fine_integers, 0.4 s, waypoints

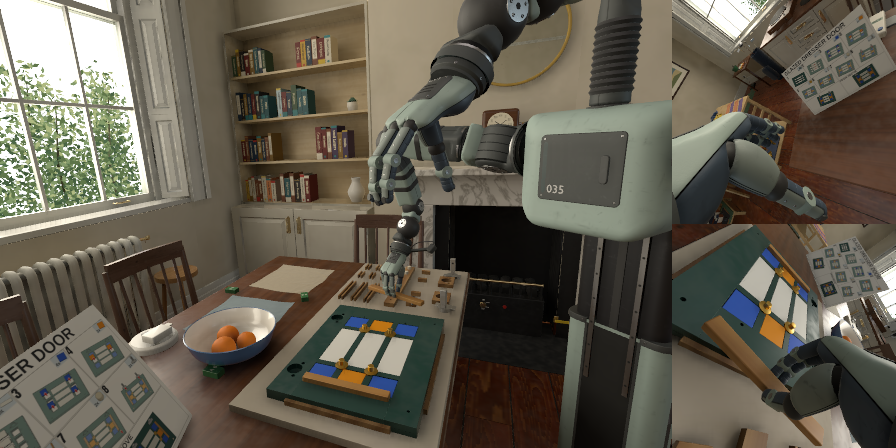R 231 -436 91, 0 -1 -100, 94 35 -1, 15, tips 13 25 104, 19 52 105, 6 52 105, -9 36 47. L 554 71 484, 0 0 -100, -100 0 0, 81, tips 13 10 103, 18 -89 104, 3 -89 105, -11 -90 102. Base. Camera 802 386 539, -42 -88 -23, -90 44 -6
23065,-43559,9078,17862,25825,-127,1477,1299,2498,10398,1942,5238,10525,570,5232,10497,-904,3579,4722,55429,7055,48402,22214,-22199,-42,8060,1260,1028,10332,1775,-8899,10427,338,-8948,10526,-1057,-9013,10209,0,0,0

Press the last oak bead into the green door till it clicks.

28982,-39585,8317,13974,28140,-139,33,1464,4300,9735,1892,4282,10224,499,4282,10102,-856,3540,4716,55401,7066,48403,22205,-22193,-50,8060,1259,1028,10332,1776,-8899,10427,338,-8948,10526,-1057,-9013,10209,0,-2,-1
